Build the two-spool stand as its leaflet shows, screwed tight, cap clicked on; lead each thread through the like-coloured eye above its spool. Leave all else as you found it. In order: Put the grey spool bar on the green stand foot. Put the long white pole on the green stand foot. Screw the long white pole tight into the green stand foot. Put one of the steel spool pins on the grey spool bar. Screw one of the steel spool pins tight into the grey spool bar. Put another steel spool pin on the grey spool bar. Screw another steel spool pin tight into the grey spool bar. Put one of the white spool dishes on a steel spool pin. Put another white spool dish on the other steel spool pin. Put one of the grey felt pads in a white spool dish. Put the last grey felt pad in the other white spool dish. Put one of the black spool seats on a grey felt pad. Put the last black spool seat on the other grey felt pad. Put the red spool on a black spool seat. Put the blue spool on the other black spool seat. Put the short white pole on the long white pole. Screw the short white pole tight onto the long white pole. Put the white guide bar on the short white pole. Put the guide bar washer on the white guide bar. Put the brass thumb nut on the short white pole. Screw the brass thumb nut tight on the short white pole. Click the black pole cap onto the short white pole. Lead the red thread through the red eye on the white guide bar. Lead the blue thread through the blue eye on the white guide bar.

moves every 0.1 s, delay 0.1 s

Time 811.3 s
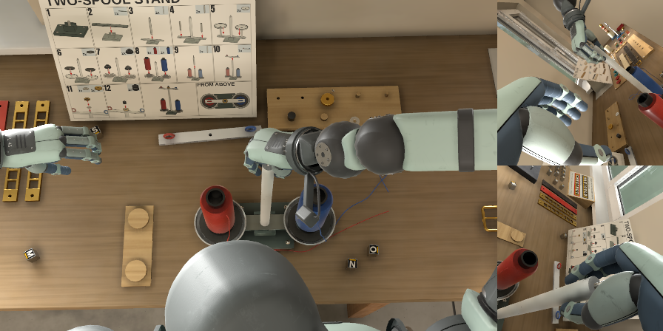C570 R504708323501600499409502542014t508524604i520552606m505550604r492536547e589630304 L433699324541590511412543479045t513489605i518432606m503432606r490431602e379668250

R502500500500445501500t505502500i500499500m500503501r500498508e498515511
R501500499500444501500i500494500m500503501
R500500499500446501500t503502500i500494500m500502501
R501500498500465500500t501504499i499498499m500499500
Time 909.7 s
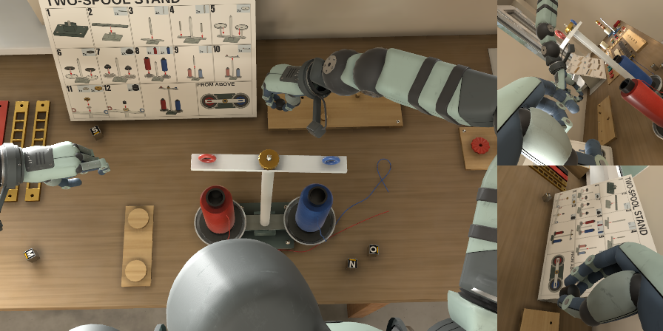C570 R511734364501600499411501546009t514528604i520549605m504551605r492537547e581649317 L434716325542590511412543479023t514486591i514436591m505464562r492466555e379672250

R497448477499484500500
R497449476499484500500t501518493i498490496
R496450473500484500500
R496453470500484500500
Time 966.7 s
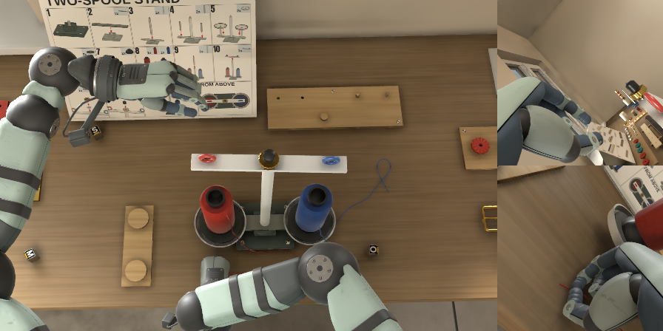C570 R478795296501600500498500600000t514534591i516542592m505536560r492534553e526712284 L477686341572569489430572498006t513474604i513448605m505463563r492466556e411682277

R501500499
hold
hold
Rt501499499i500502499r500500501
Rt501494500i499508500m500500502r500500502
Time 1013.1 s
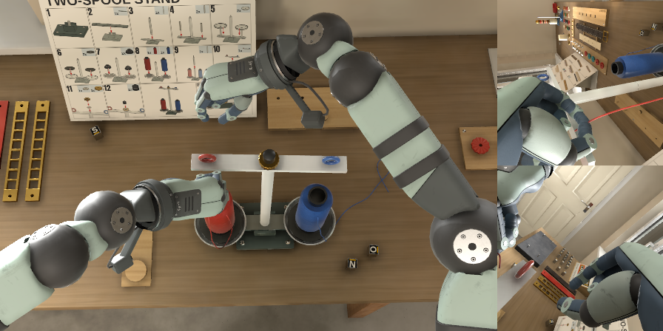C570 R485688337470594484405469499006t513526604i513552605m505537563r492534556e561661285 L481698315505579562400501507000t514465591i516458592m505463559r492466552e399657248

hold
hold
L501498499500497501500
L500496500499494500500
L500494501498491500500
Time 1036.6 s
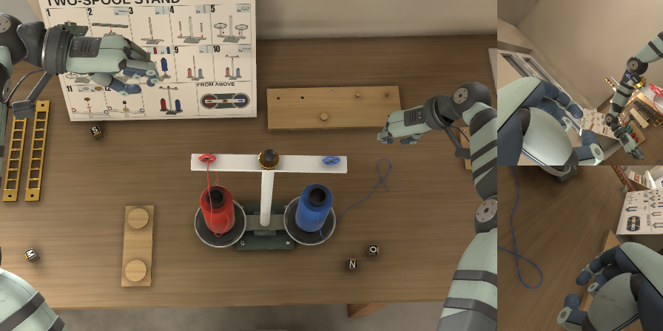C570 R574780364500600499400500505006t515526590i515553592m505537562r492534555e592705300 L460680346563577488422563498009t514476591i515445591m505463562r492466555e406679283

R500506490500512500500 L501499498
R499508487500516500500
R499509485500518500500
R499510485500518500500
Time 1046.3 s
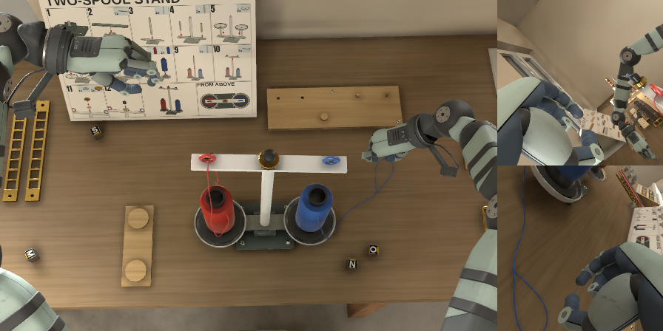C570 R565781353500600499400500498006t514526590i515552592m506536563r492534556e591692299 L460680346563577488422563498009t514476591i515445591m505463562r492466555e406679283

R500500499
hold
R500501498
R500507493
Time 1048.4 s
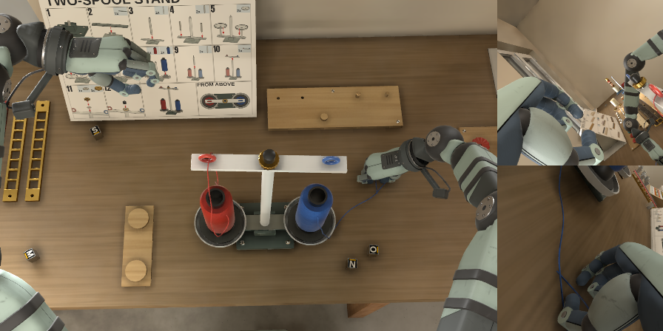C570 R565796347500600499400500496006t514526590i515552591m506536563r492534556e591700300 L460680346563577488422563498009t514476591i515445591m505463562r492466555e406679283

hold
Ri499501501
Ri499502501
hold
Rt500503500i500497500
Rt500505500i500495500
hold
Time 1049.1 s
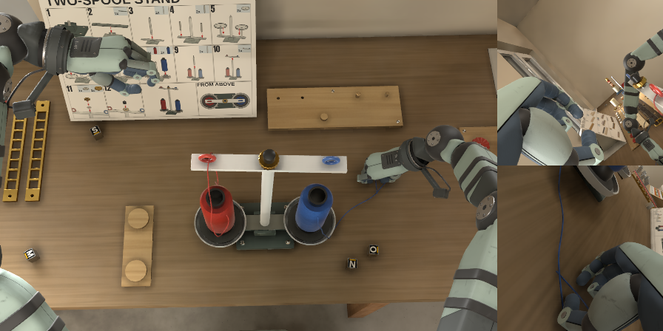C570 R565795348500600499400500496006t514526590i515552592m506536563r492534556e590699300 L460680346563577488422563498009t514476591i515445591m505463562r492466555e406679283

Rt500503500i500495500
Rt500502500i500495500
Rt500502500
Rt500503500i500496500
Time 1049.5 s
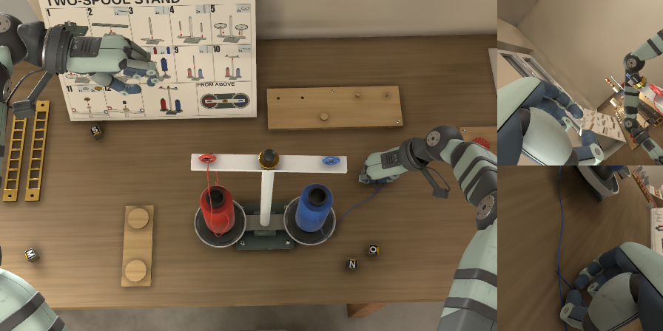C570 R565795348500600499400500496000t514531590i516546592m506536563r492534556e590699300 L460680346563577488422563498009t514476591i515445591m505463562r492466555e406679283

R501501498t500504500i500497500
Rt500504500
Rt500504500i501496499
R501502499t501505500
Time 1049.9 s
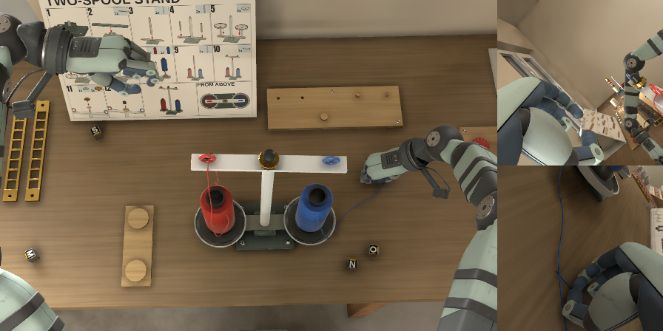C570 R565795347500600499400500496000t514534591i516543592m506536563r492534556e591699300 L460680346563577488422563498009t514476591i515445591m505463562r492466555e406679283

Ri501496499
Rt500502499i500498499
R500503498t500504497i500496497m500500498r500500498
Rm500500497
Rr500500497
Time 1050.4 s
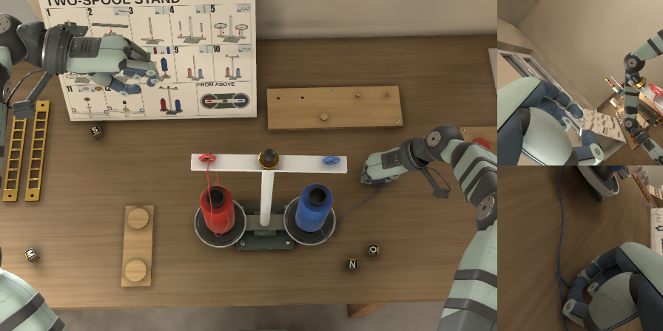C570 R565795347500600499400500496000t514534591i516542591m506536562r492534555e591699300 L460680346563577488422563498009t514476591i515445591m505463562r492466555e406679283

Ri501496498m500500497
R500498499m500500497r500500498
R500496499t501503499i501497499r500501498
R500494499500501500500i500497499
R500494499500504500500
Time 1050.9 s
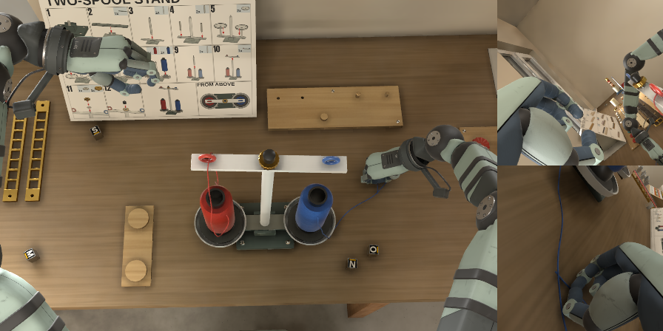C570 R565795348500600499400500496000t515534591i517542592m506536558r492534552e591699300 L460680346563577488422563498009t514476591i515445591m505463562r492466555e406679283

R499495499500508500500i500498499m500500501r500500501
R498497501500512500500
R498498502500515500500
R499498502500516500500t500502499m500500501
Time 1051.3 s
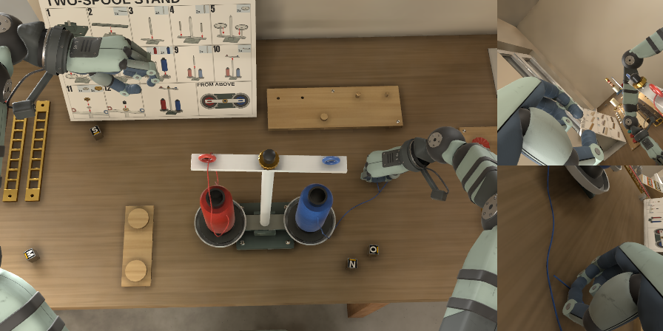C570 R565793348501600499400501510000t514534591i516542592m506536558r492534552e592695299 L460680346563577488422563498009t514476591i515445591m505463562r492466555e406679283

R499498501500514500500r500500501
R499499501500511500500
R499499500501507500500m500500501
hold
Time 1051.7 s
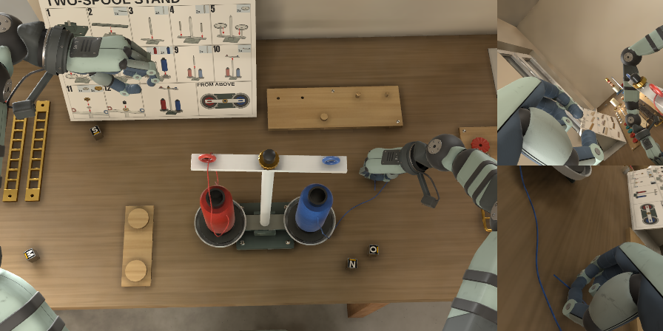C570 R564793349500600499404501527000t514534591i516542592m506536559r492534553e593693298 L460680346563577488422563498009t514476591i515445591m505463562r492466555e406679283

R500499499500501500500
hold
hold
hold
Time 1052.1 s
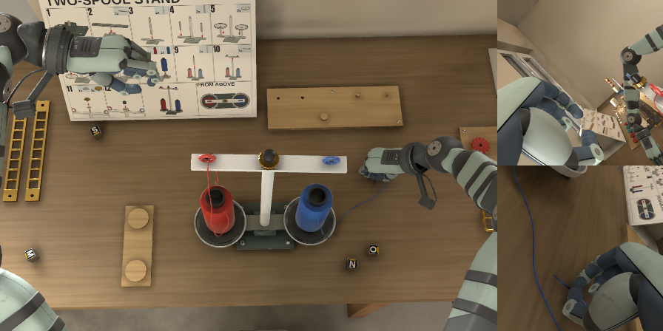C570 R564793349501600499405501530000t514534591i516542592m506536559r492534553e593692298 L460680346563577488422563498009t514476591i515445591m505463562r492466555e406679283

R500499500500503500500
R499499501500507500500
R498498501500513500500
R498498502500516500500
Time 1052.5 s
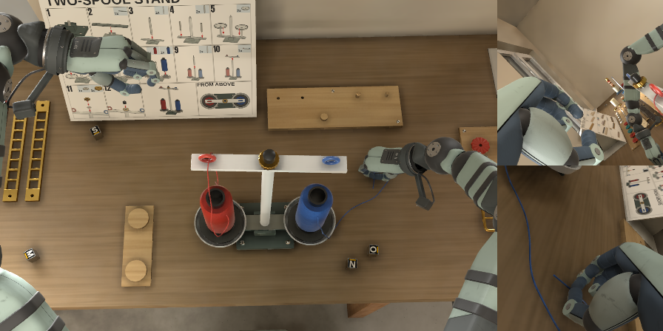C570 R564793350501600499408501540000t514534591i516542592m506536559r492534553e594691297 L460680346563577488422563498009t514476591i515445591m505463562r492466555e406679283

R498498503500518500500
R498498503500519500500
R498497504501520500500
R498498504501519500500
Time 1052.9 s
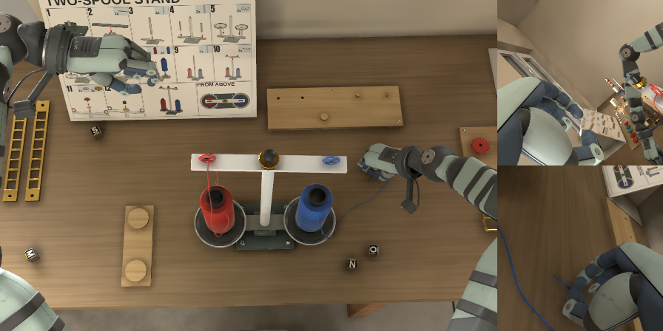C570 R563792351500600499420501560000t514534591i516542592m506536559r492534553e594689296 L460680346563577488422563498009t514476591i515445591m505463562r492466555e406679283

R498498504500519500500
R498498505500519500500
R499498506500519500500
R499499506500519500500
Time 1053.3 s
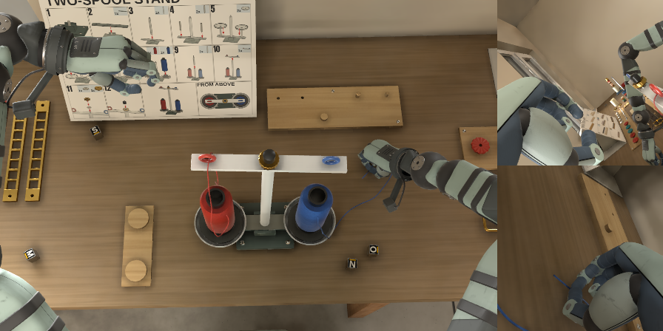C570 R562792354500600499440501580000t514534591i516542592m506536559r492534553e594687296 L460680346563577488422563498009t514476591i515445591m505463562r492466555e406679283

R499498507501519500500
R499498506501519500500e495501503
R499498506500519500500e493501504
R499499506500519500500e490501505
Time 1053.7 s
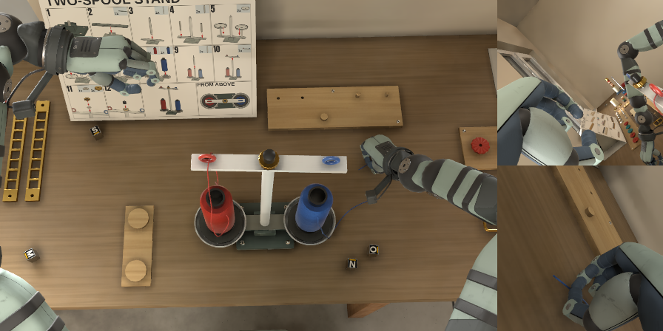C570 R562791357500600499465501594000t514534591i516542592m506536559r492534553e592686297 L460680346563577488422563498009t514476591i515445591m505463562r492466555e406679283

R499499507500519500500e487502507
R499499507500520500500e486502507
R500498507500520499500e486503507
R501498507500519499500e486504507
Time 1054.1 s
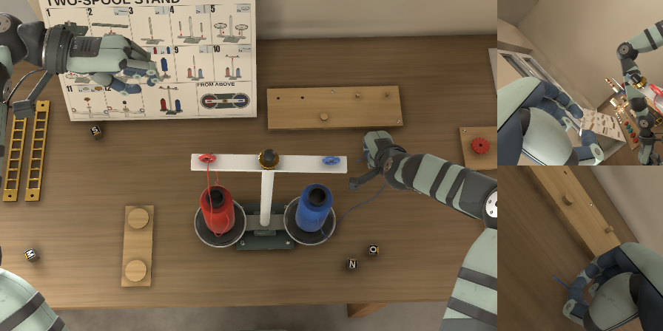C570 R561791360500600499493501600000t514534591i516542592m506536559r492534553e588686299 L460680346563577488422563498009t514476591i515445591m505463562r492466555e406679283

R503497508500519500500e485504507
R504497508500519500500
R504498508500519500500
R504497508500519500500
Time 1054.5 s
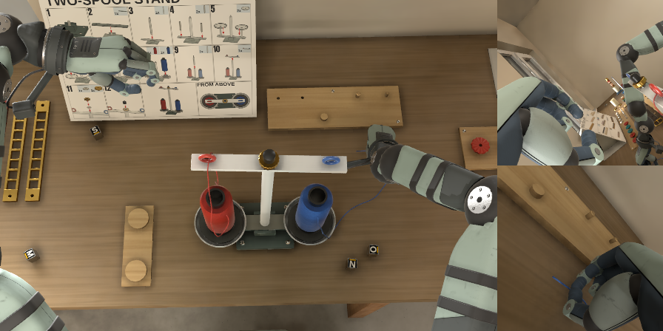C570 R562790364500600499521501598000t514534591i516542592m506536559r492534553e582687301 L460680346563577488422563498009t514476591i515445591m505463562r492466555e406679283

R504497508500520500500
R504498507500519500500
R504498508500519500500
R506498508500519500500
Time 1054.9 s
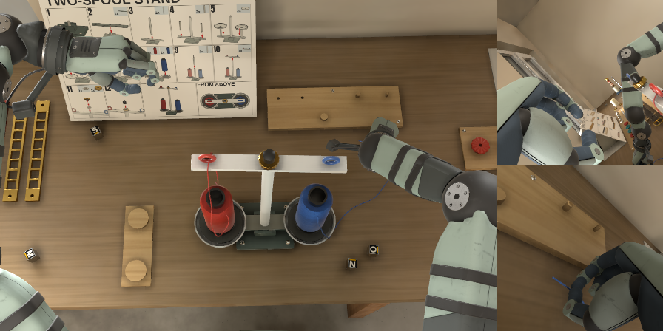C570 R564789368500600499551501586000t514534591i516542592m506536559r492534553e574691304 L460680346563577488422563498009t514476591i515445591m505463562r492466555e406679283

R506498508500519500500
R507499507500519499500
R507499507500520499500
R508499507500519500500
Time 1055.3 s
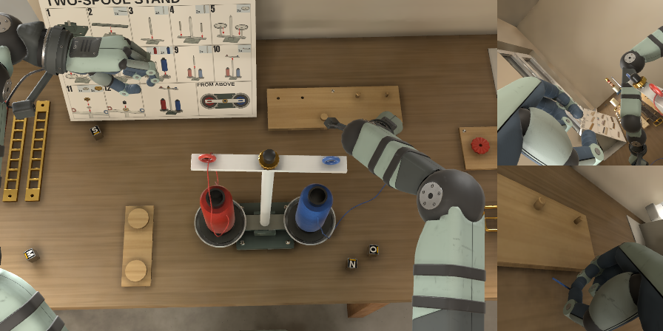C570 R567789372500600499573501568000t514534591i516542592m506536559r492534553e566697307 L460680346563577488422563498009t514476591i515445591m505463562r492466555e406679283

R508499507500519500500
R509500507500519500500
R509500507500518499500
R509500505500517499500
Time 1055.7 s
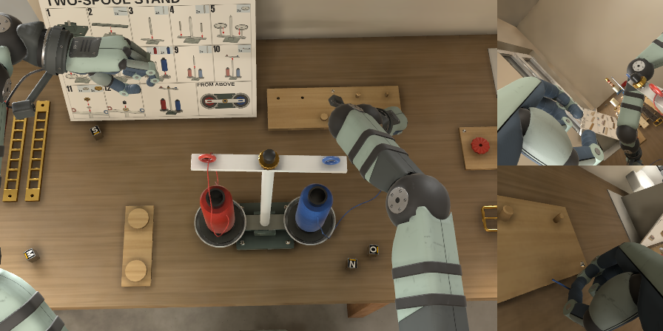C570 R570789376500600498589500546000t514534591i516542592m506536559r492534553e556707308 L460680346563577488422563498009t514476591i515445591m505463562r492466555e406679283

R507501503500514500500e468542493
R503498502501509500500e477535492
hold
R500498498
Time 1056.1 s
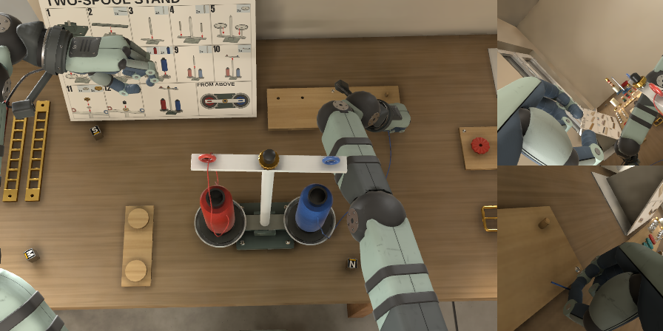C570 R571789378500600499595500533000t514534591i516542592m506536559r492534553e547719306 L460680346563577488422563498009t514476591i515445591m505463562r492466555e406679283

hold
hold
hold
hold
R502501496
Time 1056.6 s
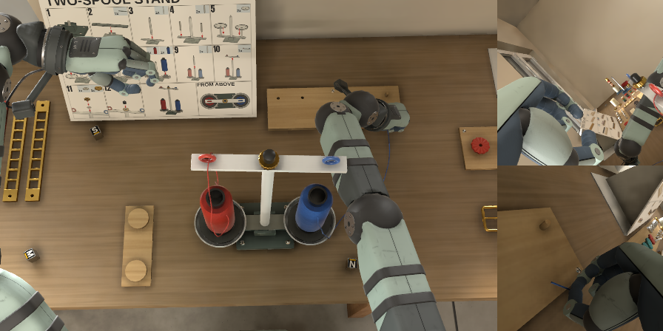C570 R571789378501600499594500533000t514534591i516542592m506536559r492534553e546720305 L460680346563577488422563498009t514476591i515445591m505463562r492466555e406679283

R502504495
R502507494
R502506494
R502503495e500505499
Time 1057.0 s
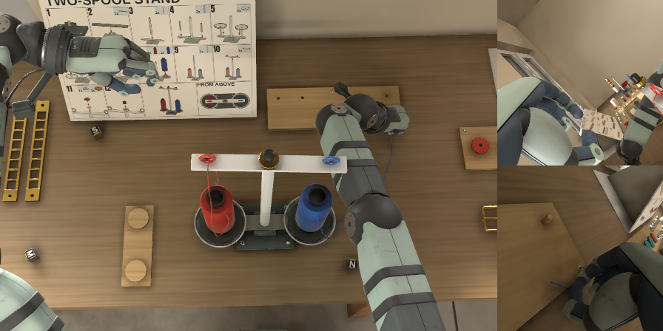C570 R571792377501600499595500533000t514534591i516542592m506536559r492534553e547721305 L460680346563577488422563498009t514476591i515445591m505463562r492466555e406679283

Re499505499
Rt501499499i500502499m500500501r500500501
Rt501494500i499508500m500500502r500499502
Rt500491500i498512500r500499502
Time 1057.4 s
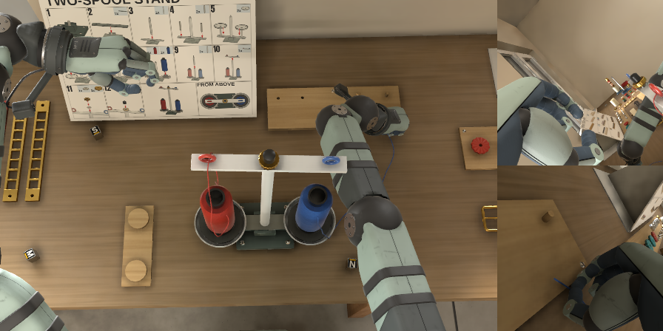C570 R572792377501600499594500533000t514534591i516543591m506536560r492534553e547722305 L460680346563577488422563498009t514476591i515445591m505463562r492466555e406679283

Rt500491500m500500502
Rt500495500r500500501
hold
Rt500499500
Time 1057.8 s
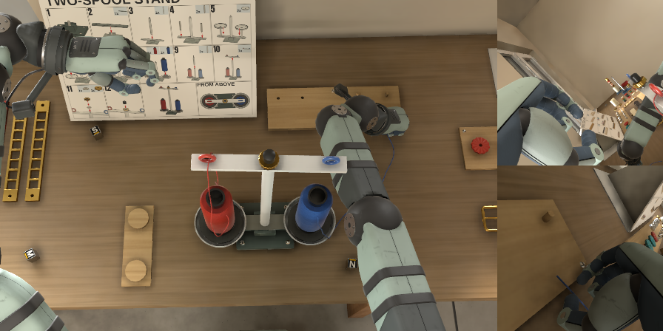C570 R572792377501600499595500533008t515525591i515554592m506536562r492534555e547722305 L460680346563577488422563498009t514476591i515445591m505463562r492466555e406679283

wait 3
R502490497e503488503
R502481497e507473506
R501476497500498500500e512466505
R501480496500494500500e517467504
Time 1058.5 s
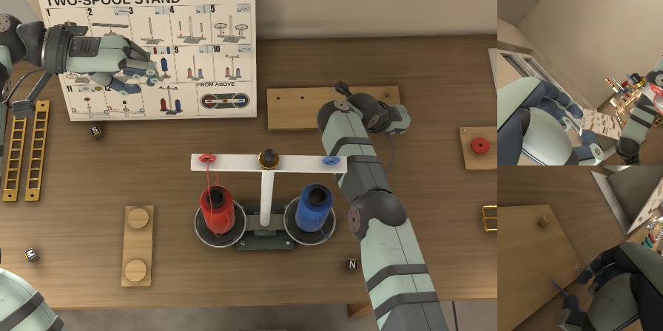C570 R572787377501600499594500533008t515524591i515554592m506536562r492534555e550712307 L460680346563577488422563498009t514476591i515445591m505463562r492466555e406679283

R501486496500489501500e525468503
R502493497500485501500
R501499497500482500500
R500499497500481500500
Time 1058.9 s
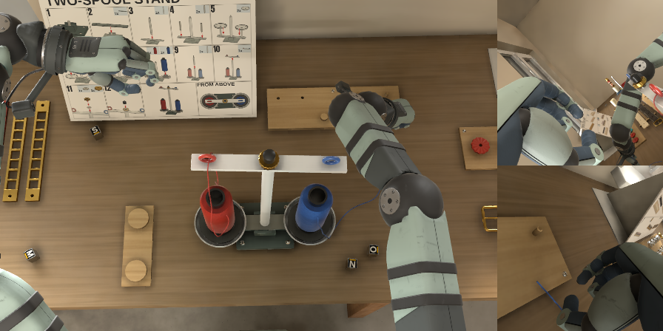C570 R572783376500600499589500546008t515524591i515554592m506536562r492534555e558702307 L460680346563577488422563498009t514476591i515445591m505463562r492466555e406679283

R500499497500481501500
R501499497500481501500
R501499497500481500500
R501499498500481500500
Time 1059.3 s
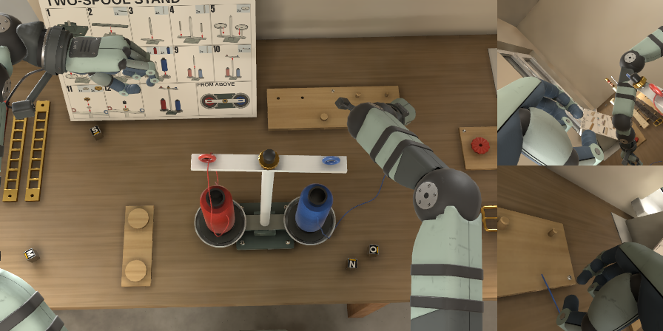C570 R572783376500600499572501569008t515524591i515554592m506536562r492534555e568693306 L460680346563577488422563498009t514476591i515445591m505463562r492466555e406679283

R501499498500481500500
R501499498500481500500
R501498498501481500500
R501499498500481501500
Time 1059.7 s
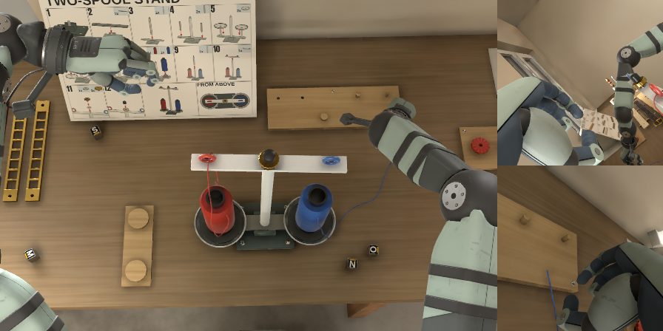C570 R572783375501600499550501586008t515524591i515554592m506536562r492534555e576689304 L460680346563577488422563498009t514476591i515445591m505463562r492466555e406679283

R501499498500481501500
R500499498500481500500
R500498498500481500500
R501499498500481500500
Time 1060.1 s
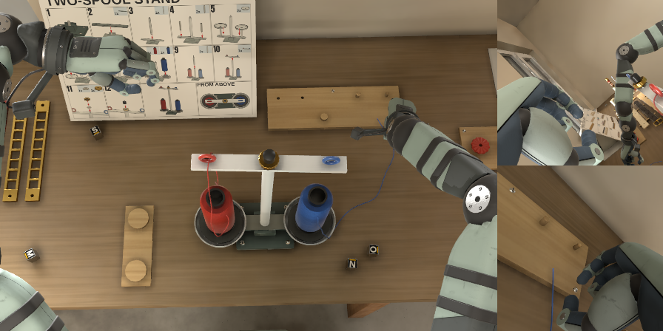C570 R572783375501600499524501597008t515524591i515554592m506536562r492534555e582686301 L460680346563577488422563498009t514476591i515445591m505463562r492466555e406679283

R501499499500481501500
R501499499500481501500
R500499499501481500500
R501499498501481500500
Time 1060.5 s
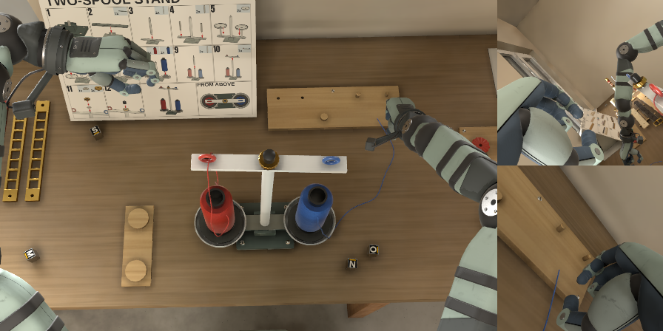C570 R572782375500600499496501600008t515524591i515554592m506536562r492534555e587686299 L460680346563577488422563498009t514476591i515445591m505463562r492466555e406679283

R500499499500481500500
R501499499500481500500
R500499499500481501500
R501499499500481501500
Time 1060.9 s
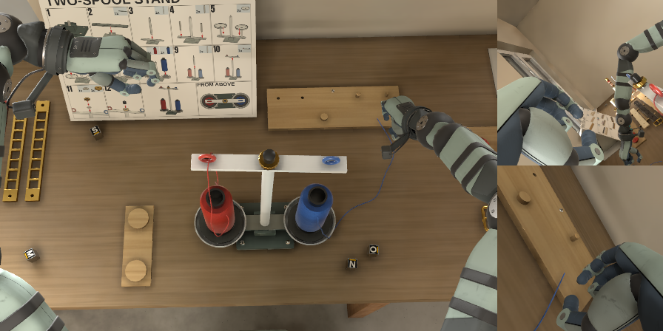C570 R572782375501600499469501595008t515524591i515554592m506536562r492534555e590687298 L460680346563577488422563498009t514476591i515445591m505463562r492466555e406679283

R500500499500481500500
R500500499500481500500
R500500499500481500500
R501499498500481500500
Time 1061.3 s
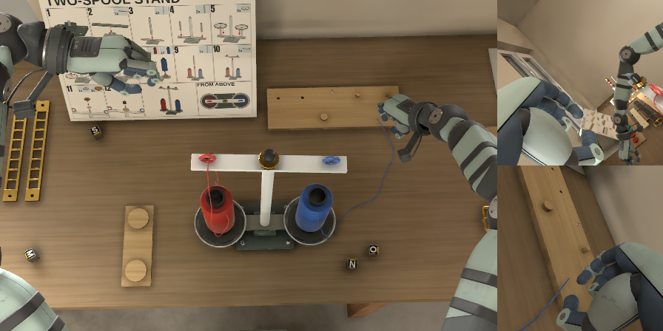C570 R572782375500600499443501582008t515524591i515554592m506536562r492534555e591691299 L460680346563577488422563498009t514476591i515445591m505463562r492466555e406679283

R500499498500481500500
R500499499501481500500
R499499499501481500500
R500500499502482499500
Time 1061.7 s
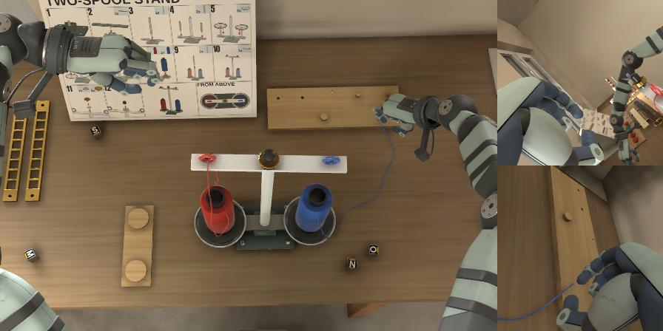C570 R572782375501600500423501563008t515524591i515554592m506536562r492534555e591697300 L460680346563577488422563498009t514476591i515445591m505463562r492466555e406679283

R499500499504482499500
R499500500506482499500
R499500500508483499500
R499500500510484498500
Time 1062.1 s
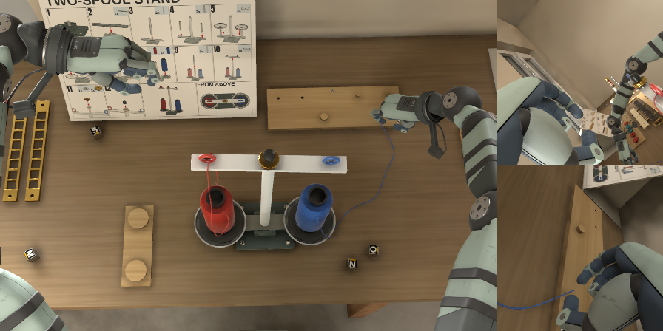C570 R572783376501600507407499537008t515524591i515554592m506536562r492534555e589706301 L460680346563577488422563498009t514476591i515445591m505463562r492466555e406679283

R499500501510484498500e499513499
R498501500510484498500
R499500500510484498500
R499500500510484498500
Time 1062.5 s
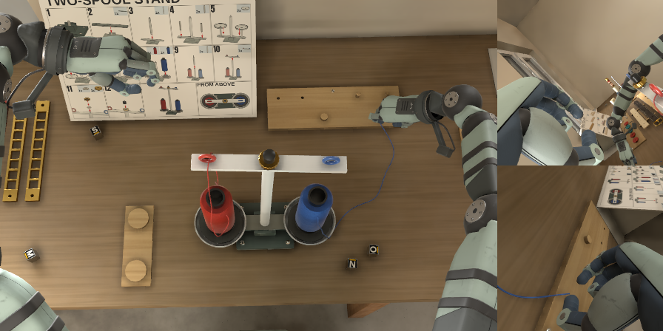C570 R571783377501598520401497517008t515524591i515554592m506536562r492534555e589709301 L460680346563577488422563498009t514476591i515445591m505463562r492466555e406679283

R499501500509485499500
R499501500509486499500
R499500499507489499500
R499499499505493499500
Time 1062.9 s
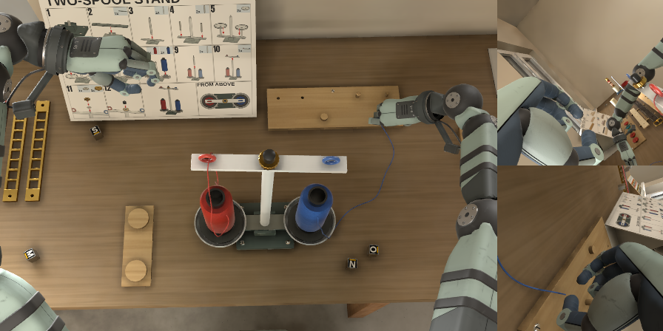C570 R571784378497594533400499494008t515524591i515554592m506536562r492534555e588715301 L460680346563577488422563498009t514476591i515445591m505463562r492466555e406679283

R500499498
hold
R500499497500500500500
hold
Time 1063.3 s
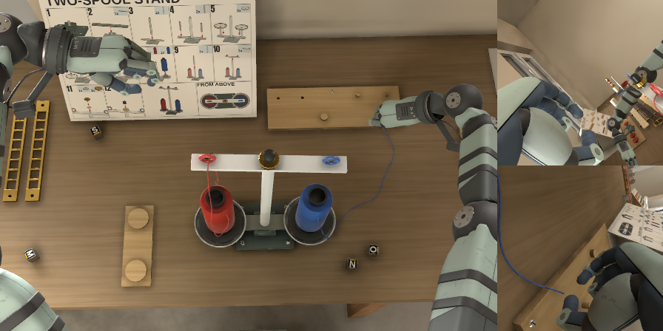C570 R571784379495593536401500488008t515524591i515554592m506536562r492534555e588717301 L460680346563577488422563498009t514476591i515445591m505463562r492466555e406679283

hold
Lt500502503i499497505
Lt501511511i498486512
Lt501522514i498474513
Lt499529509i499473507
Lt498524503i500480500
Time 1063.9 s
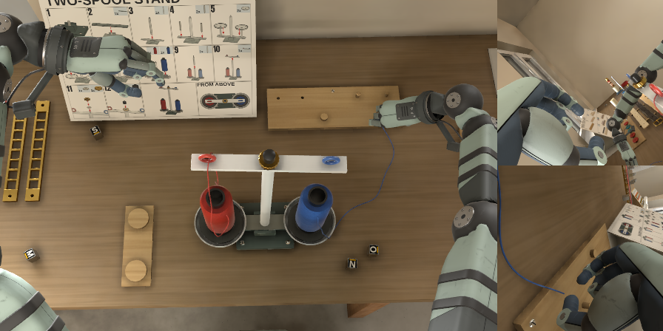C570 R571784379495593536401500488008t515524591i515554592m506536562r492534555e588717301 L460680346563577488422563498026t515486601i512431603m505463562r492466555e406679283

hold
Lt499506499
hold
hold
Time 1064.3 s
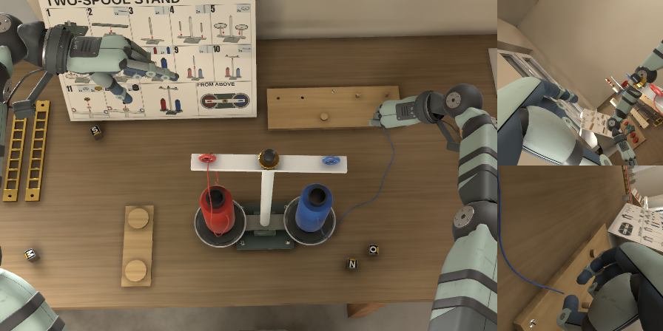C570 R571784379495593536401500488008t515524591i515554592m506536562r492534555e588717301 L460680346563577488422563498061t513511603i512411604m505463562r492466555e406679283

Lt500501500
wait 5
R499505497503498500500t500501500i500499500
R500511496505496501500t500504499i500497499m500500499r500500499
R501515495506496501500t500501500i500499500m499500500r500500501
R501515495506496501500t500501499i500498499r500501500
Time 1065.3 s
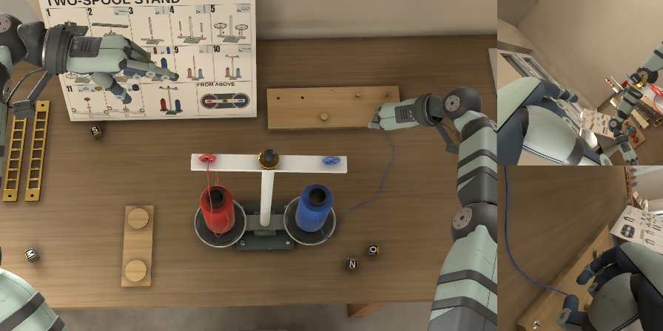C570 R571786379494592539401500485007t515525591i515553592m506536562r492534555e588720301 L460680346563577488422563498061t513511603i512411604m505463562r492466555e406679283

R500513496505497500500t500502499i500498499m500500498r500500498
R500509498503498500500m500500497
R499507499t500499501i500501501m500500501r500500501
R499507498m500500502r500500502
